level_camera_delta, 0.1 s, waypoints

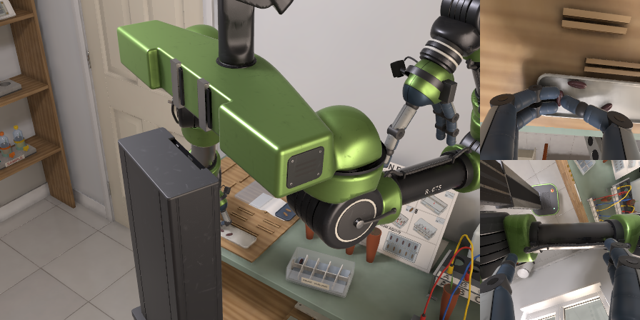R 297 483 803, 0 100 0, 85 0 53, 126, tips 0 -75 146, 12 74 147, -12 74 147. L -87 1264 1551, 0 100 0, 80 0 -60, 2, tips 0 10 130, 12 -9 131, -12 -9 131. Base. Camera 2128, 0 54 84, 100 0 0

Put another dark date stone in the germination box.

R500500501 L500502500500500500499t500498498i500502499m500502499 B500499500
